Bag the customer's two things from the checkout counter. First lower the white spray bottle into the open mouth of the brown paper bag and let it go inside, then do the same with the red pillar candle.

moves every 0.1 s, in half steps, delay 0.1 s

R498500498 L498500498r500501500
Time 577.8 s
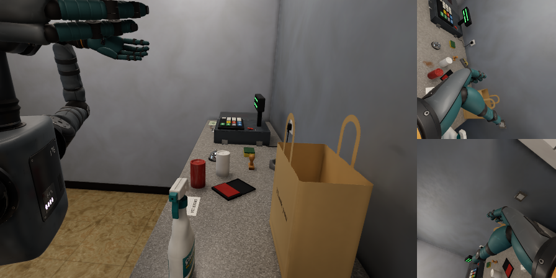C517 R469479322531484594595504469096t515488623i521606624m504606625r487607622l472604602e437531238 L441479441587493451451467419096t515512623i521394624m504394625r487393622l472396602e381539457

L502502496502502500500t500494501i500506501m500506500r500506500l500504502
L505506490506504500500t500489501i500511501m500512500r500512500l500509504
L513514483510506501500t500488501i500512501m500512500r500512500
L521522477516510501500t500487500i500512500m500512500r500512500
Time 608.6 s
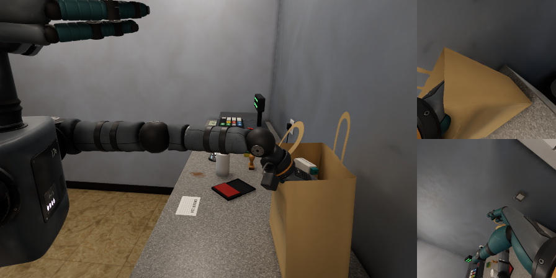C517 R469479322531484594595504469096t515488623i521606624m504606625r487607622l472604602e436530237 L558585367510598516403507522057t516489625i521418626m504416626r488421621l473423609e467542388

hold
hold
hold
hold
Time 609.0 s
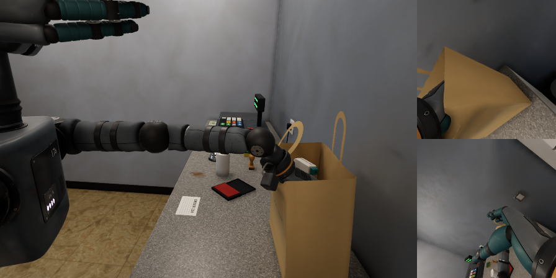C517 R469479322531484594595504469096t515488623i521606624m504606625r487607622l472604602e436530237 L558585367510598516403507522057t516489625i521418626m504416626r488421621l473423609e467542389

L492496502
hold
hold
hold
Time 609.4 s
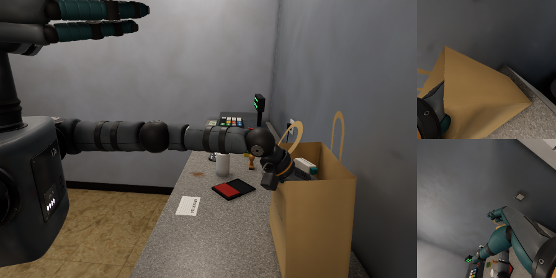C517 R469479322531484594595504469096t515488623i521606624m504606625r487607622l472604602e436530237 L558585367510598516403507522057t516489625i521418626m504416626r488421621l473423609e467542389

hold
hold
hold
hold
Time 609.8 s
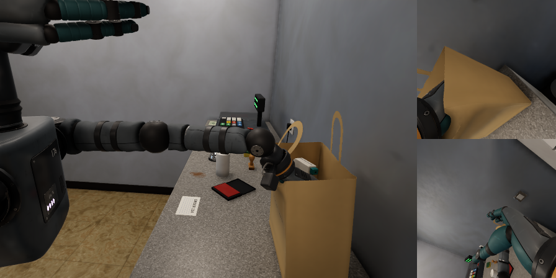C517 R469479322531484594595504469096t515488623i521606624m504606625r487607622l472604602e436530237 L558585367510598516403507522057t516489625i521418626m504416626r488421621l473423609e467542389

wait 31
L492498502r500503500l500501500
L492504502t501477497i499513499m501507499r500500501l500497501
Lt500494500i500501500m500499500r500492501l500492501
Lt499508500i500491500m500492500r500487500l500485499
Lt499510500i500490500m500491500r500488500l500489498
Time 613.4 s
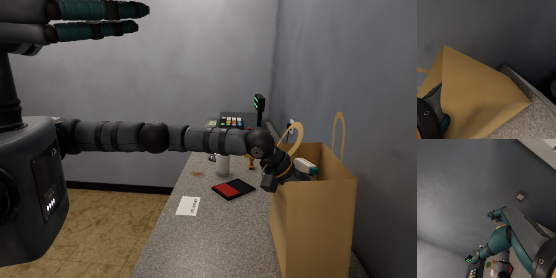C517 R469479322531484594595504469096t515488623i521606624m504606625r487607622l472604602e436530237 L558586367510598516403507522060t516490625i521416626m504414626r487417622l472416610e467543389

Lt499510499i500491499m500492499
L492492502t500505499i500497499m500497499l500496499
L494482502t500501500l500498500
L496470502500500498500i500501500m500501500
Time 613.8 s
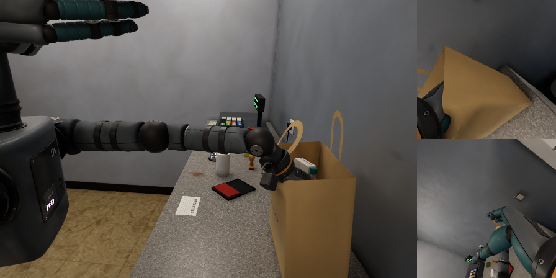C517 R469479322531484594595504469096t515488623i521606624m504606625r487607622l472604602e436530237 L558584367511598516403507522078t515500624i521407625m504406625r487407622l472406607e467541388

L498462502500500496500l500499500
L502452502500500492500l500499499
L506440502499500488500
L510430503499500482500l500499500
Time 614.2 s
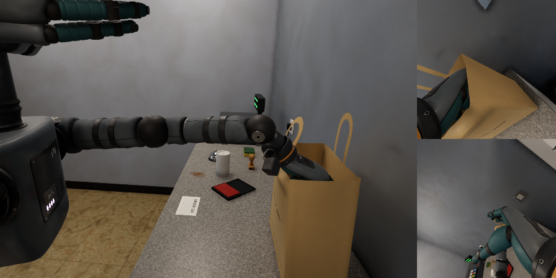C517 R469479322531484594595504469096t515488623i521606624m504606625r487607622l472604602e436531237 L560575367515598516403511522077t515499624i521407625m504407625r487407622l473406607e466538387

L512420501497500480500
L506410500497500480500
L498404494499500482500
L486402493499500486500
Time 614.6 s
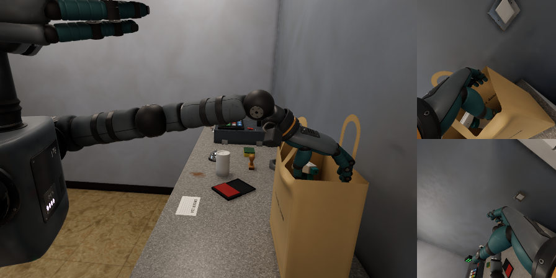C517 R469479322531484594595504469096t515488623i521606624m504606625r487607622l472604602e436530237 L564554366530594514406527521077t515499624i521407625m504407625r487407622l472405607e465530388

L475406487499500488500e489452511
L467420488499500490500e489458523
L461438490500500494500
L458450492498500496500
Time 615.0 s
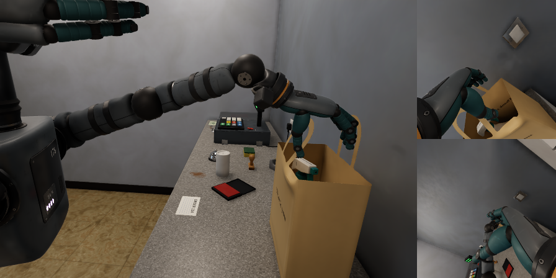C517 R469479322531484594595504469096t515488623i521606624m504606625r487607622l472604602e436531237 L558536363537592514408533521077t515499624i521407625m504407625r487407622l473405607e463521393

L456456494500500494500t500503500i500497500m500497500r500497499l500498499e486468535
L454462495500500496500t500508500i500491500m500492500r500491499l500494497e482466533
L452468493500500496500t501512498i500491500m500487500r500488500l499491495
L454474495i500494500r500490500
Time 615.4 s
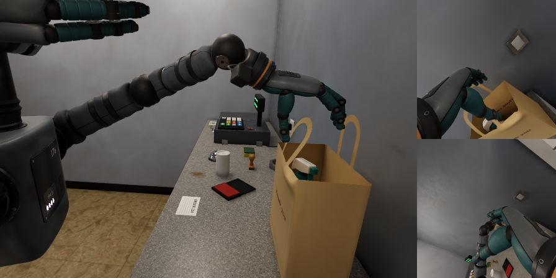C517 R469479322531484594595504469096t515488623i521606624m504606625r487607622l472604602e436530237 L551528361540591514409536521090t514505625i521401625m504401625r487401621l473401605e460515400

L460480496498500498500i500495499l500496498
L470484498t500502500r500498500
L478490499500500500500
L488494501
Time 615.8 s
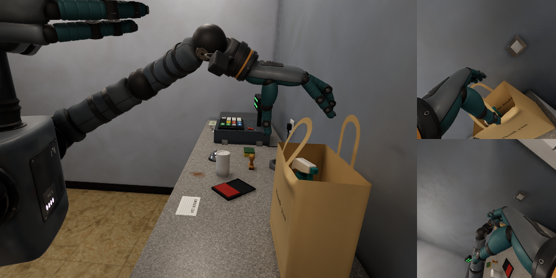C517 R469479322531484594595504469096t515488623i521606624m504606625r487607622l472604602e436531237 L543525360541590513410538521096t515512623i521394624m504394625r487393622l472396602e457512406

hold
hold
hold
hold
